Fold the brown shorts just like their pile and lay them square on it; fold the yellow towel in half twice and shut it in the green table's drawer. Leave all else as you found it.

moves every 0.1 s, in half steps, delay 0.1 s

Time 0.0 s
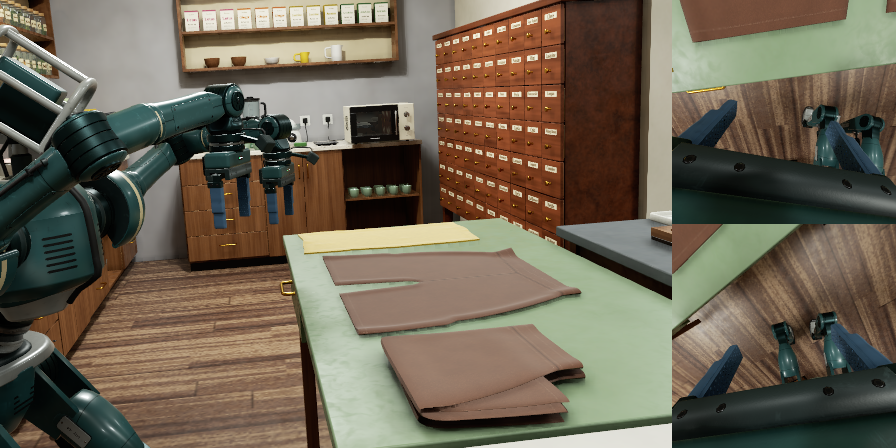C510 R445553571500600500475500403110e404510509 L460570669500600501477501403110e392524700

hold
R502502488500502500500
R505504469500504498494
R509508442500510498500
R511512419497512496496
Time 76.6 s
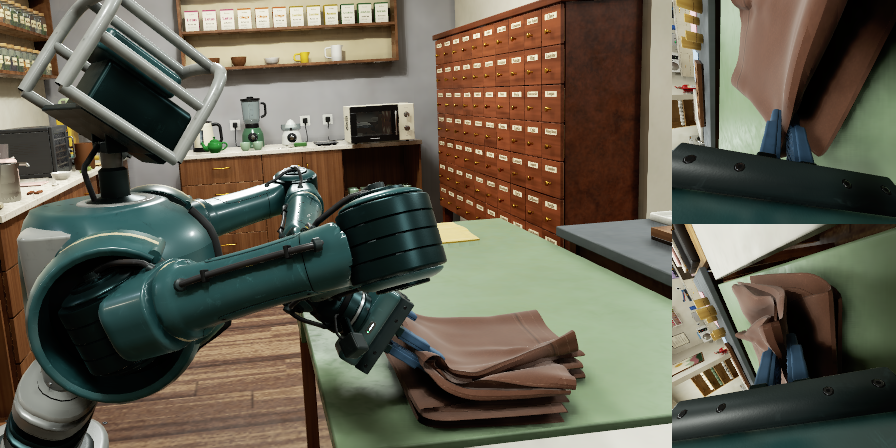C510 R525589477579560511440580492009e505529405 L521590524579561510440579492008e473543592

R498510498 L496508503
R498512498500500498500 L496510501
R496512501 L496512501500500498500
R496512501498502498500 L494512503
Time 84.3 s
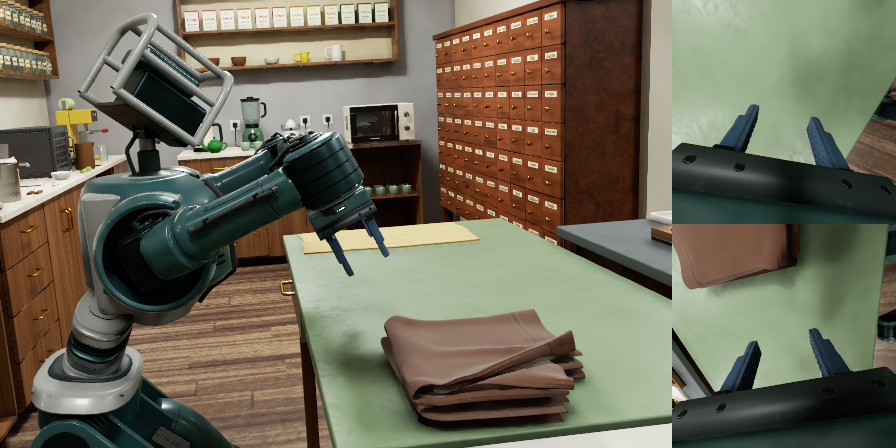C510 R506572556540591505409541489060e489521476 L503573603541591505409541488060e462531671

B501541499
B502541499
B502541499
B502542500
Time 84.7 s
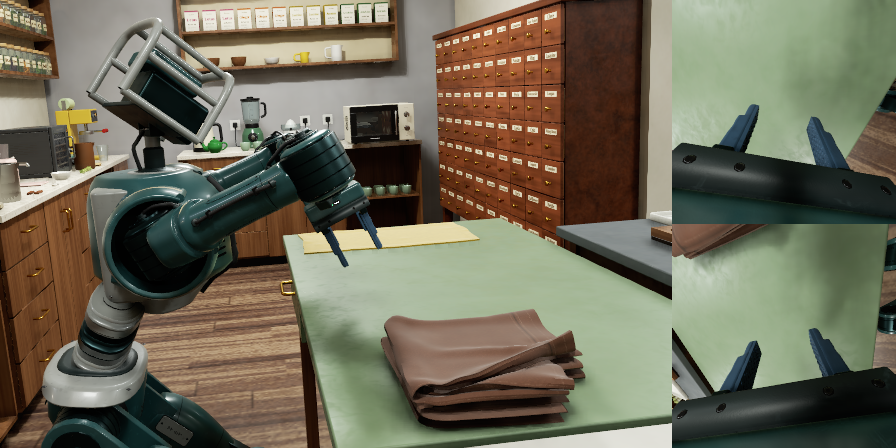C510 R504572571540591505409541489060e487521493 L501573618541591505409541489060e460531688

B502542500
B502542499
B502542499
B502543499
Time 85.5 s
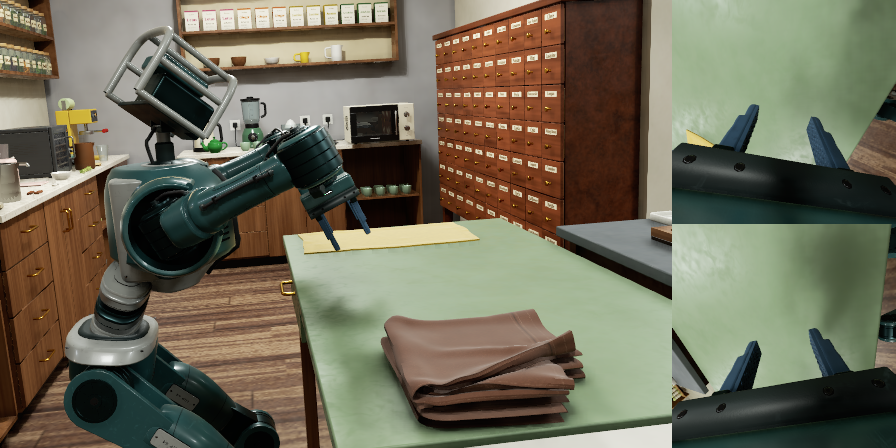C510 R500572608540591505409541489060e483521528 L497573656541591505409541489060e457531723

B501542499
B502542499
B502542499
B502541499
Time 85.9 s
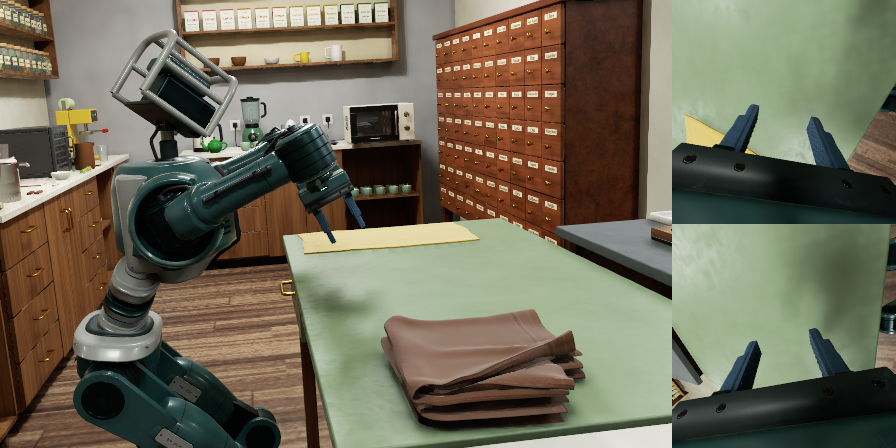C510 R498572626540591505409541489060e481521546 L495573673541591505409541489060e456531741

B502541499
B502541500
B502540500
B502539499
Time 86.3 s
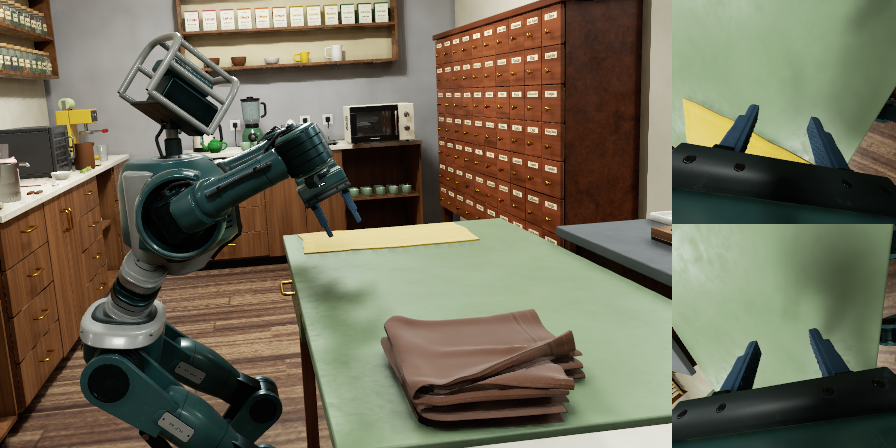C510 R497572643540591505409541489060e480521563 L494573690541591504409541489060e454531758

B502539499
B501538499
B501538500
B501537500
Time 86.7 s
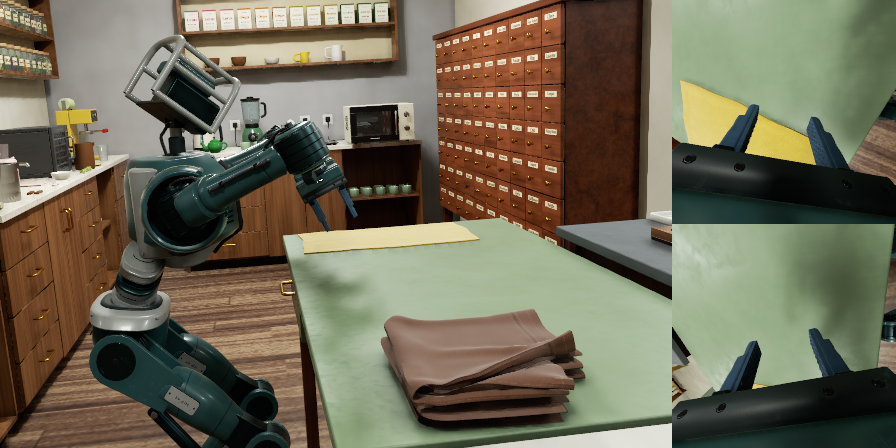C510 R495572659540591505409541490060e478521579 L492573706541591504409541489060e453531774

B502536499
B502535499
B502534499
B501533500
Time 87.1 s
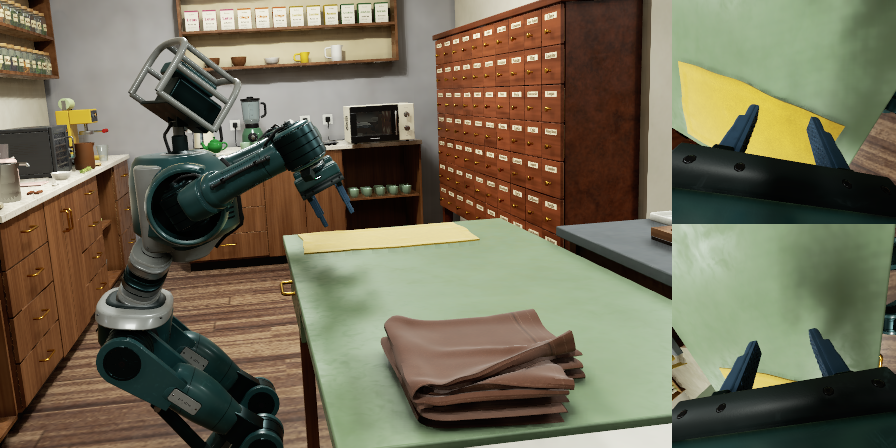C510 R494572674540591505409541490060e476521595 L491573721541591504409541490060e452531790

B501532500
B501531500
B502530499
B502529499
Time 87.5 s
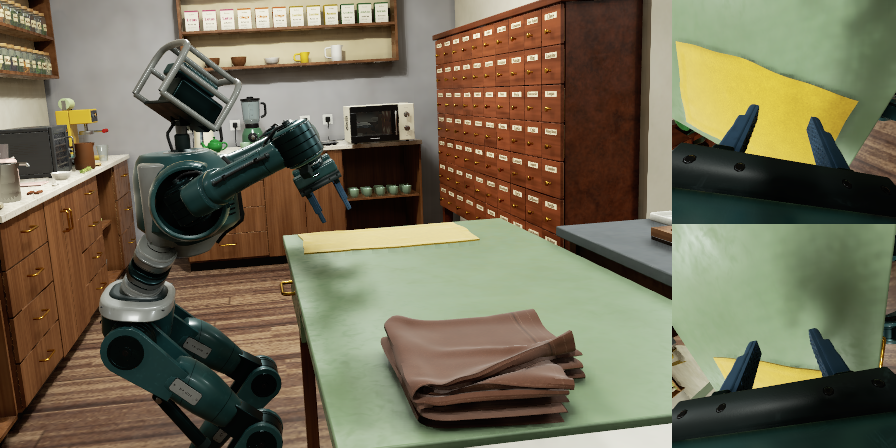C510 R492572687540591505409541490060e475521608 L490573735541591504409541490060e450531803

B501528499
B501527500
B501526500
B501525500
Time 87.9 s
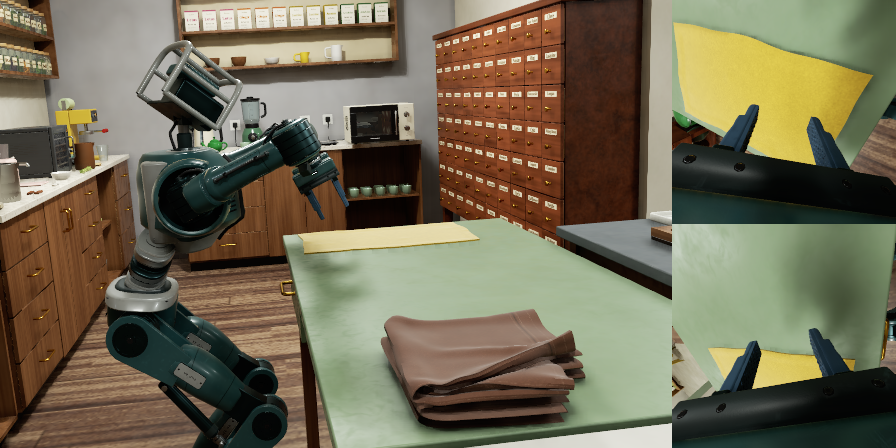C510 R491572699540591505409541490060e474521620 L489573746541591504409541490060e449531815

B501523499
B501522499
B501520500
B501519500
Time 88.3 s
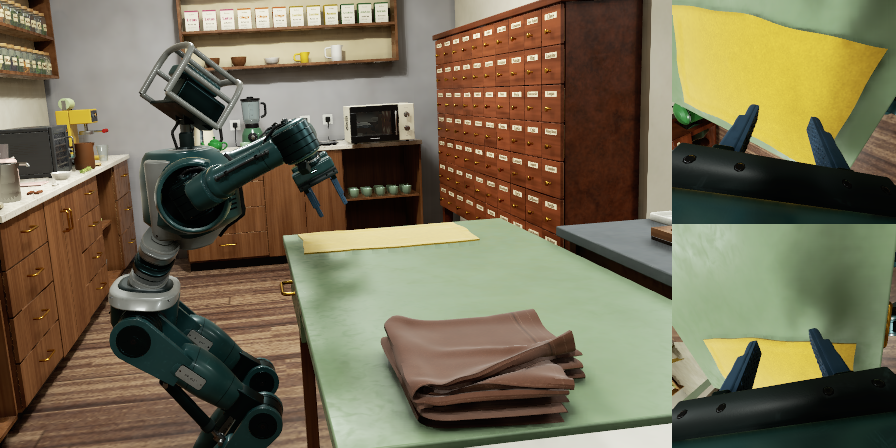C510 R490572708540591505409541490060e473521630 L488573756541591504409541490060e449531825

B501518500
B500517500
B500515500
B501513500
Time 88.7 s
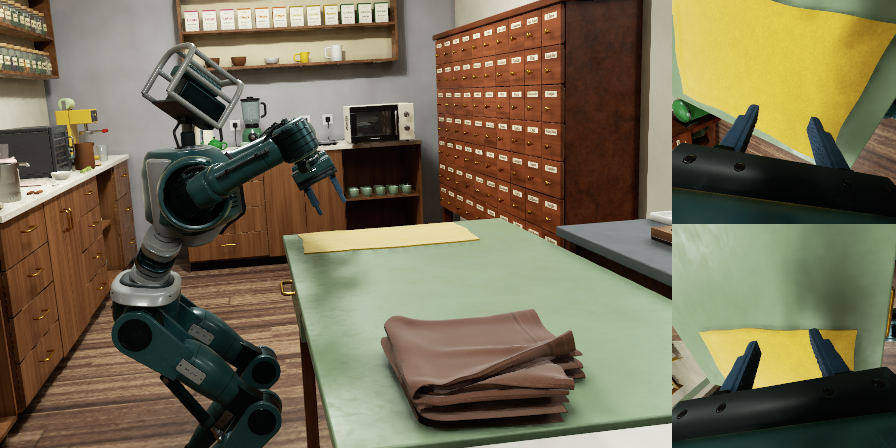C510 R490572716540591504409541490060e472521637 L487573763541591504409541490060e448531833

B501512499
B501510499
B500509500
B500508500
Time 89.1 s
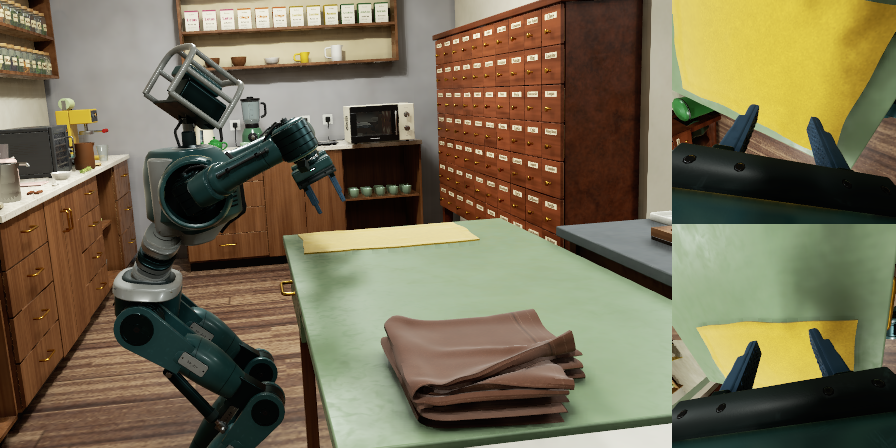C510 R489572720540591504409541490060e471521642 L487573768541591504409541490060e448531838

B500506500
B500504500
B500503500
hold
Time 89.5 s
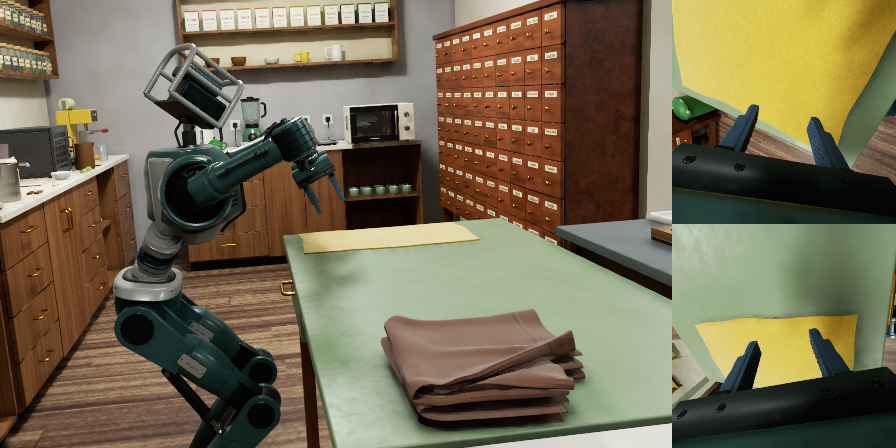C510 R489572723540591504409541490060e471521645 L487573770541591504409541490060e447531840

hold
hold
hold
hold
R515506506499500504500 L515504508499500504500
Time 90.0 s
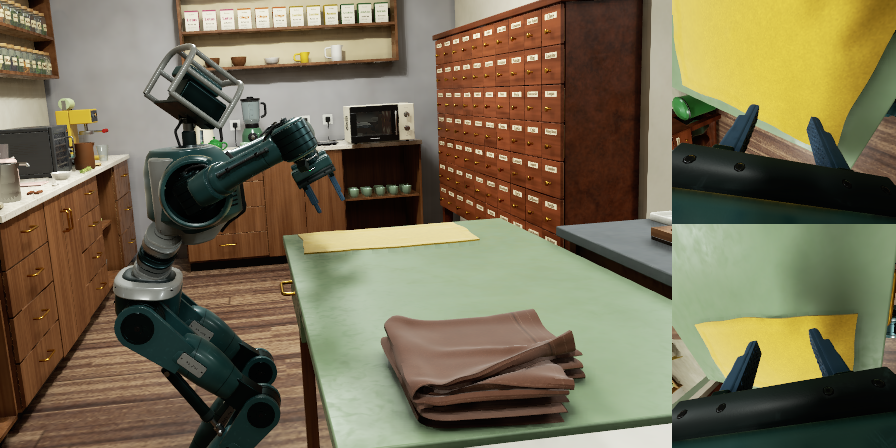C510 R489572723540591504409541490060e471521645 L487573770541591504409541490060e447531841

R534510511500500510503 L533510517500500510503
R556518519499500516500 L555518528499500516500
R571522523497500521500 L568522534497500521500
R577524526498500523500 L573522539498498523500
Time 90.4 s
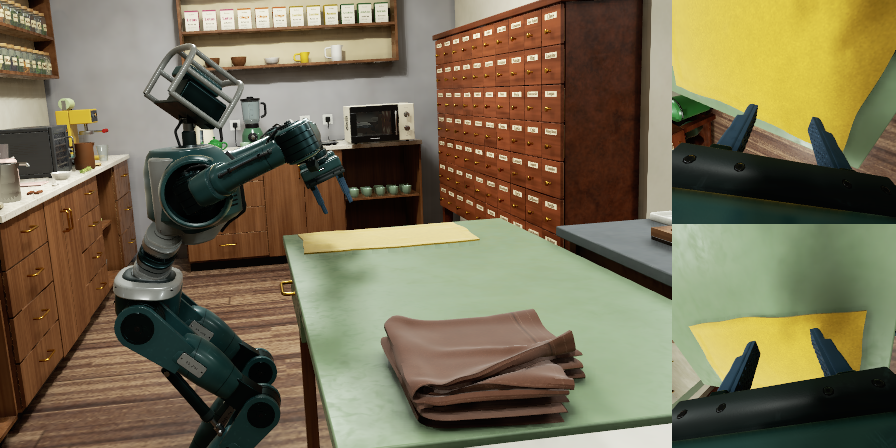C510 R495574725534594504407534490063e473523648 L493575774534594504407535490063e448533841

R577524526498498523504 L575522539498500523504
R577524526497498521500 L575520537497500521500
R577524526497500521500 L575522537497500521500
R577522528499500520500 L575522539498500523500e530506461
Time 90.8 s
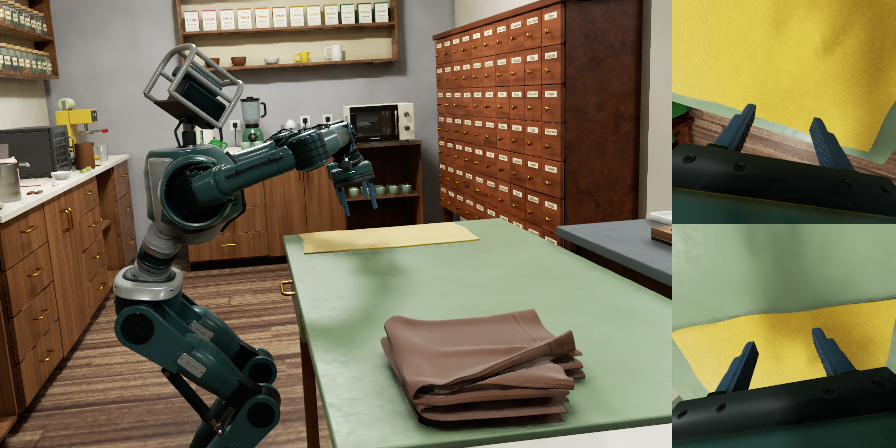C510 R512580731518598501402518489067e479529658 L509580782518598502402518489067e452538838

R575520526499500520503 L573522537499500520503
R560518521499500516500 L559516529499498516500
R543512515498500512500 L542512522500498512500
R524504508 L522506511
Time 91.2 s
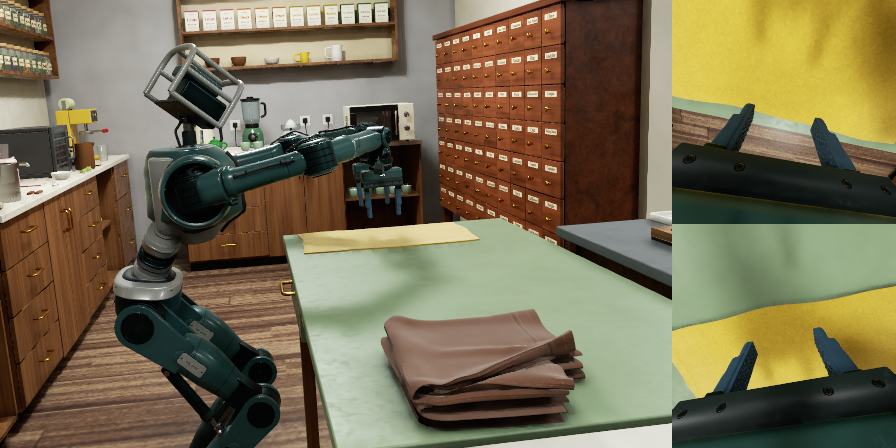C510 R527584736502600500401502489070e483534674 L523585790502600500401502488070e458540829

R509502503
hold
L500498500
hold
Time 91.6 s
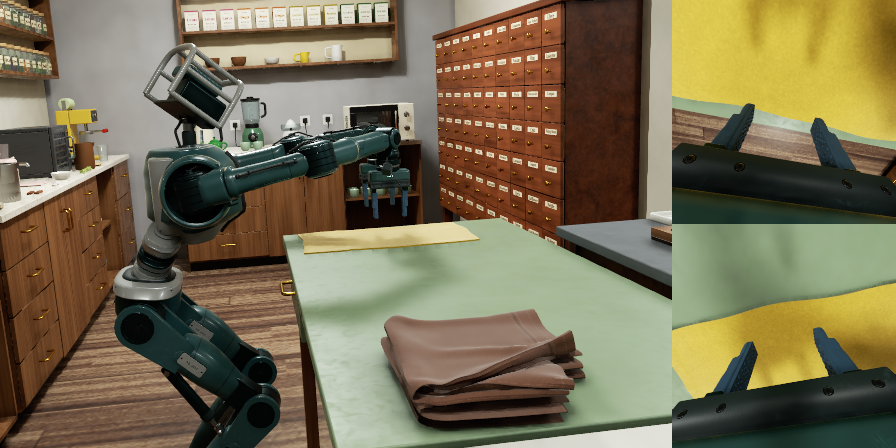C510 R529585737500600500401500489070e483535678 L526586792500600500401500488070e460540826

hold
L502498500
hold
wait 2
R500510500 L500512500
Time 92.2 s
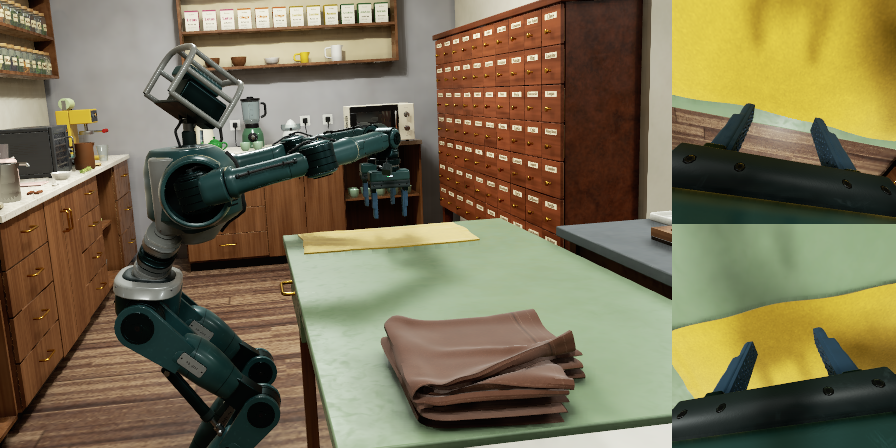C510 R530585737500600500401500489070e483535678 L526585792500600500401500488070e460540826

R500524500 L500524500
R500540500 L500540502
R500548502 L500550502498502500500
R500554502502498502500 L498556502
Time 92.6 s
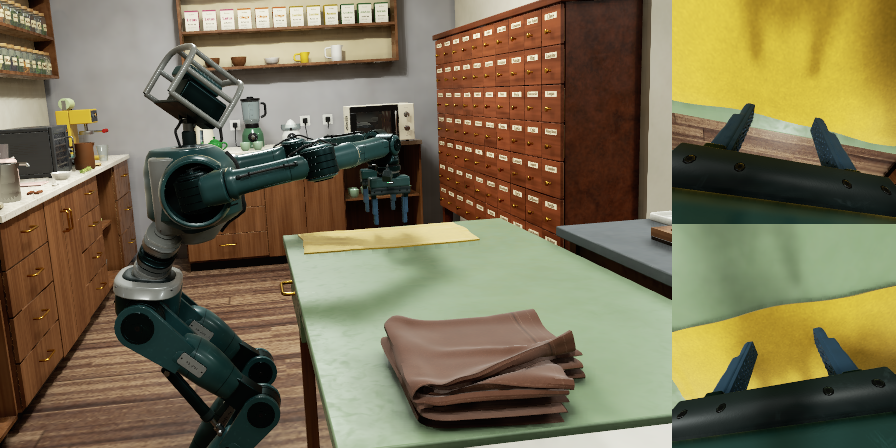C510 R530589737500600499401500489070e483537678 L526590792500600500401500488070e460542827

R500552502 L500554502
R500544500 L500544500
R500530500 L500532500e502508500
R500516500 L500516500
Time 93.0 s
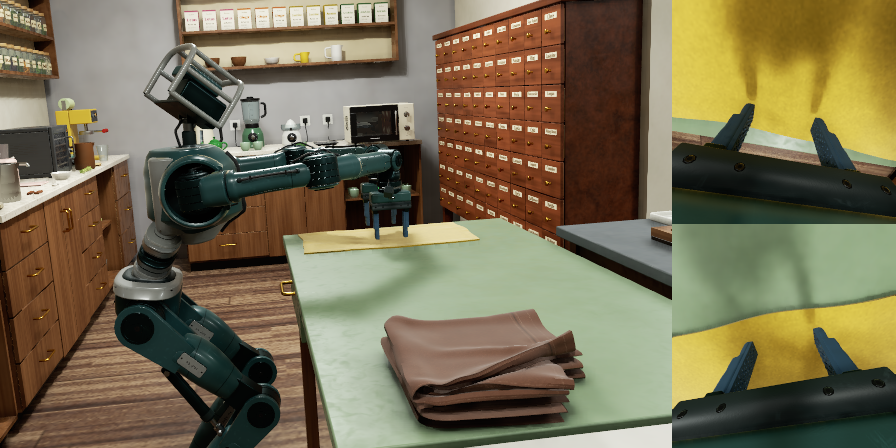C510 R530601737499600500401500488070e484543677 L526602792500600500401500489070e460548828

hold
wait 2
R500502500 L500502500
R500506500 L500506500
R500510500 L500510500
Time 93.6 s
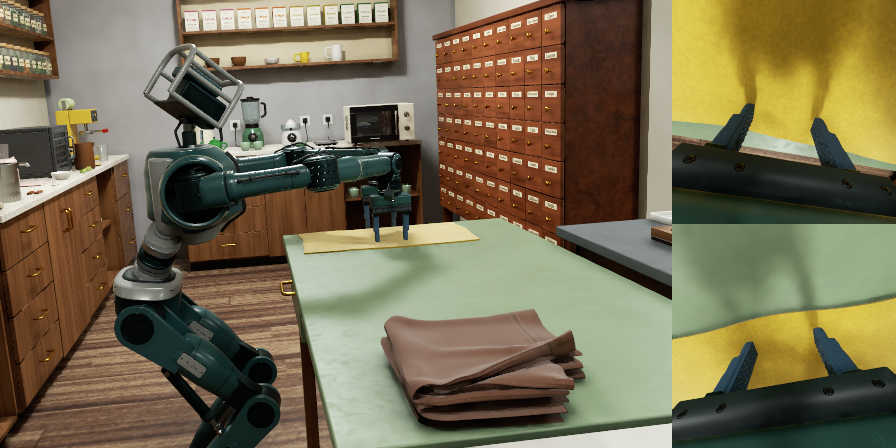C510 R530602737500600500401500488070e484544677 L526603792500600500401500489070e460548828

R500512500 L500510502
R500512500 L500510502
R500512498 L500512500
R500510498500502498500 L500512500
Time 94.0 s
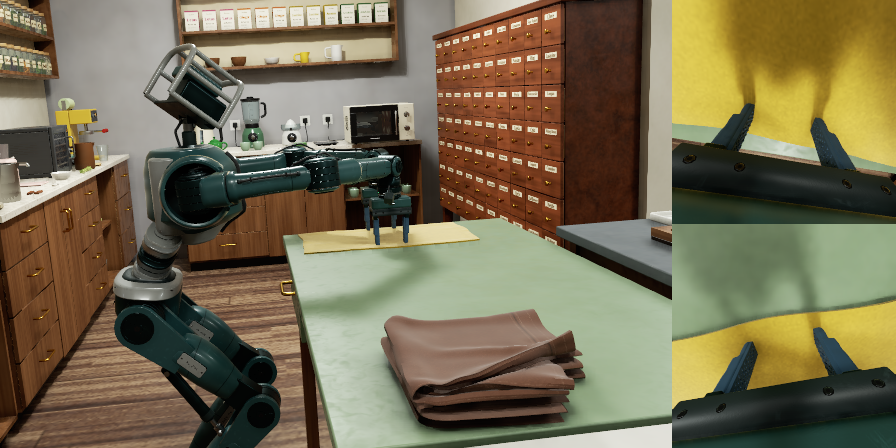C510 R530604737500600500401500488070e484545677 L526605792500600500401500489070e460549828

R500512498 L500512500500498502500
R500500500500500500500 L500500500500500500500
L500500500500500500500
hold
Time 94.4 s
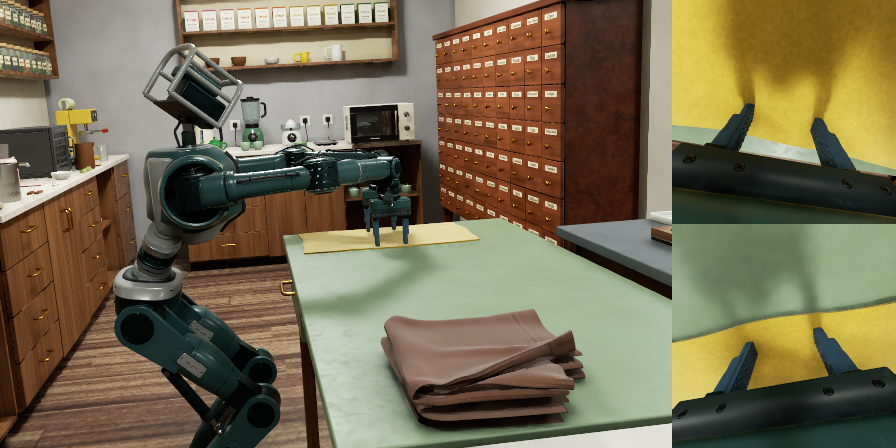C510 R529605737500600501401500488070e484545677 L526605792500600500401500489070e460550828

hold
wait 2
R500502498498500500500
R500504498 L500504500
R502504500
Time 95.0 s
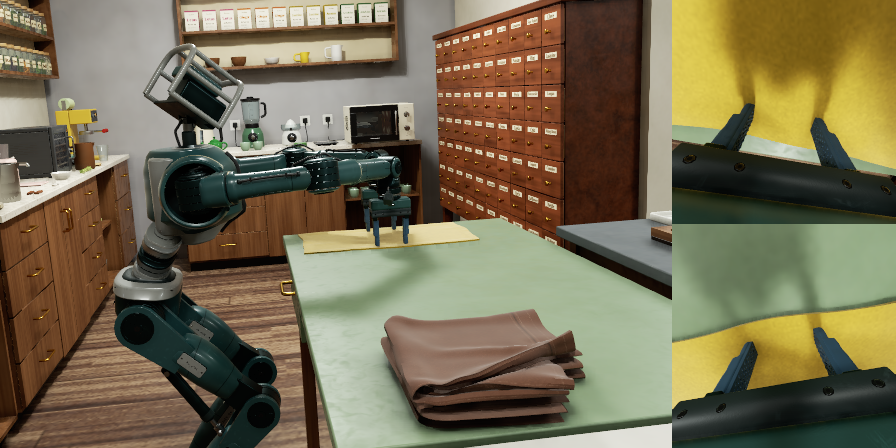C510 R529605737500600500401500488070e484545677 L526606792500600500401500489070e460550828

R502506500 L500506500
hold
L500506500
R500506500500500500492 L500508500500500502492
hold
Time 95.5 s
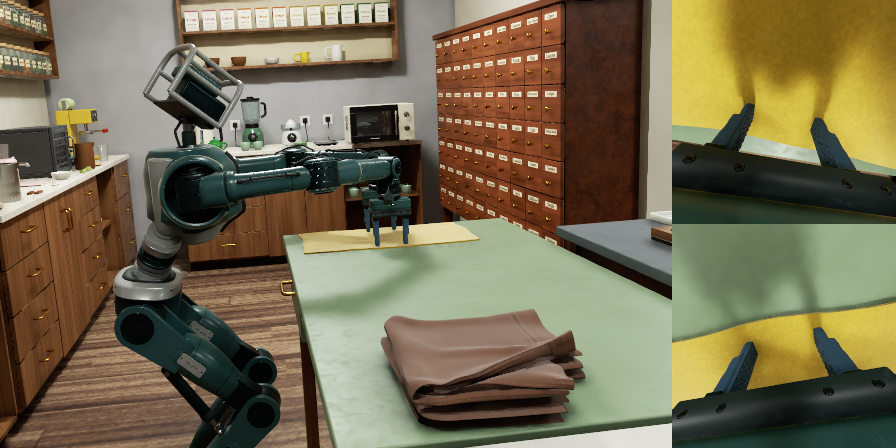C510 R529605737500600500401500488070e484545677 L526606792500600500401500489070e460550828

R502508500
hold
R502506500500500500494 L500508500500500500494
hold
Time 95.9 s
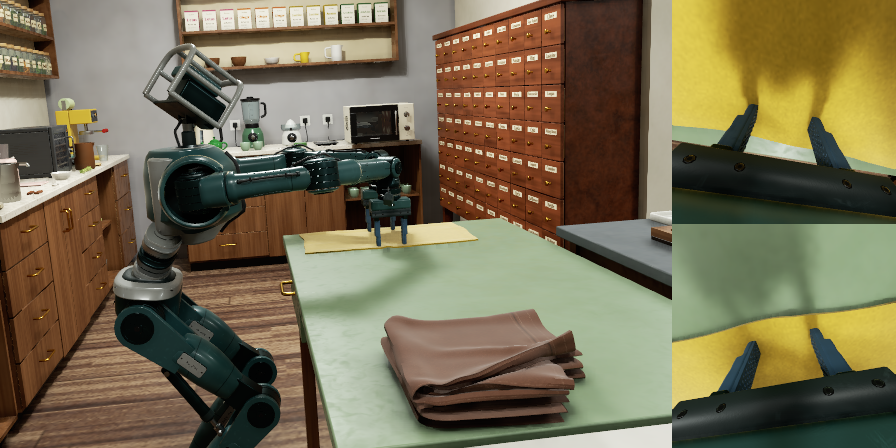C510 R529605737500600500401500488063e484545677 L526606792500600500401500489063e460550828

hold
hold
R502508500500500500493 L500508500500500502493
hold
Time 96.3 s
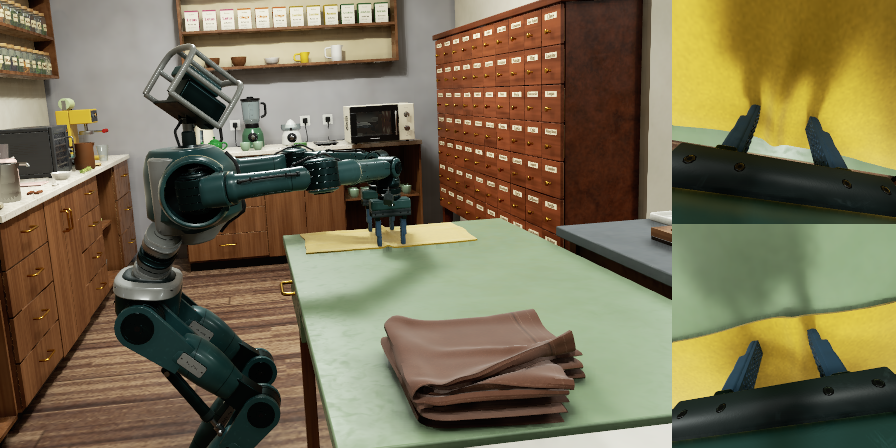C510 R529605737500600500401500488053e484545677 L526606792500600500401500489053e460550828

hold
L500508500500500500500
R502506500500500500493 L500508500500500500493
hold
hold
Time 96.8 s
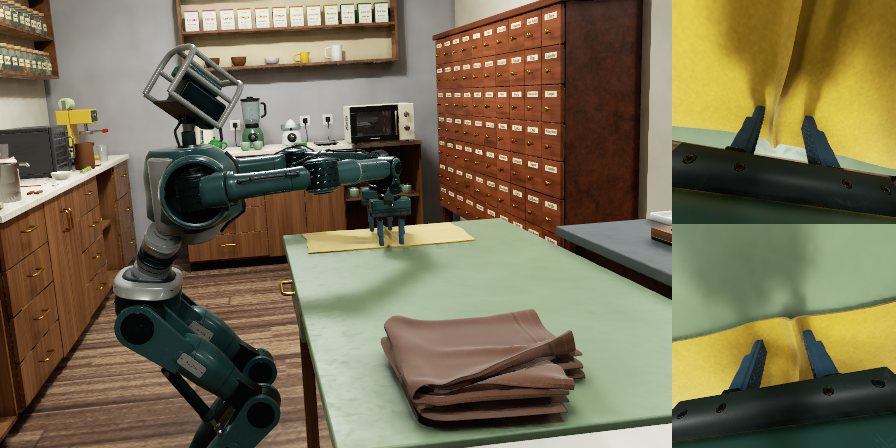C510 R529605737500600500401500488044e484545677 L526606792500600500401500489044e460550828

hold
R500508500500500500493 L500508500500500500493
hold
hold
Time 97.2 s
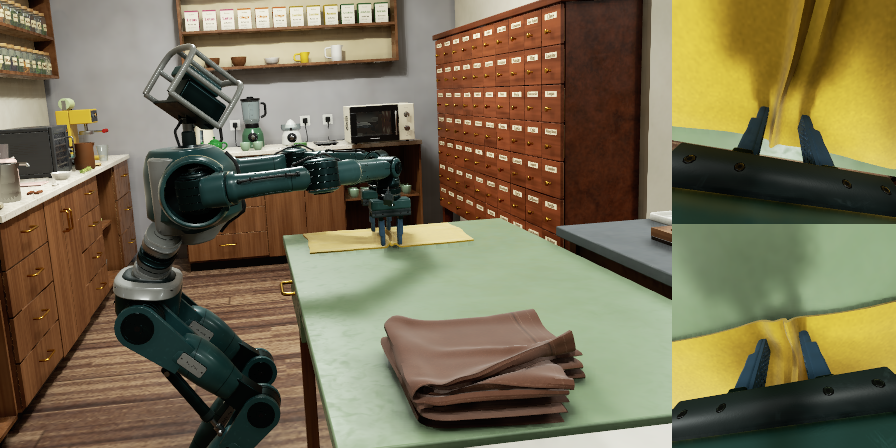C510 R529605737500600500401500488037e484545677 L526606792500600500401500489037e460550828

R502506500 L500508502500500502500
R502506500500500500494 L500508502500500502493
R502508500
hold
hold
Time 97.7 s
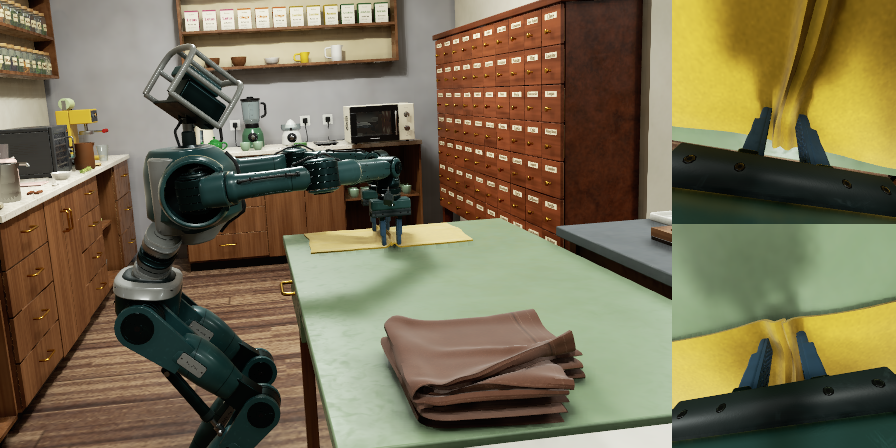C510 R529605737500600500401500488031e484545677 L526606792500600500401500489031e460550828

R500508500500502500493 L500508500500500500493
hold
R502506500 L502508502
hold
R502508500500500502493 L502508502500500500493
